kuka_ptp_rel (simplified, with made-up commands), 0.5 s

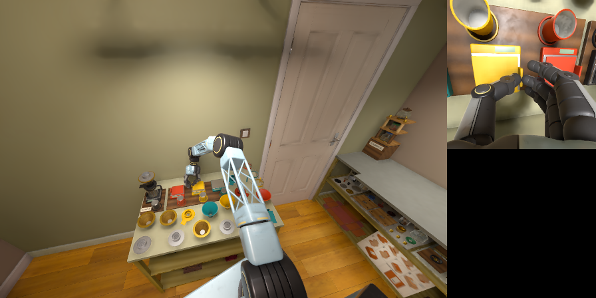R joints 17 71 26 64 -13 58 -72, 867 11 78, -15 25 -96, 28 94 20, 0, tips 0 -13 174, 30 20 178, 0 10 175, -30 19 178. Torso joints 632. Base. Camera 18 163 1000, 73 -38 -58, -46 -89 0

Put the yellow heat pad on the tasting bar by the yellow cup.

PTP_REL {A1 -0.13, A2 1.02, A3 -0.18, A4 -0.53, A5 -0.13, A6 -0.49, A7 -0.20}
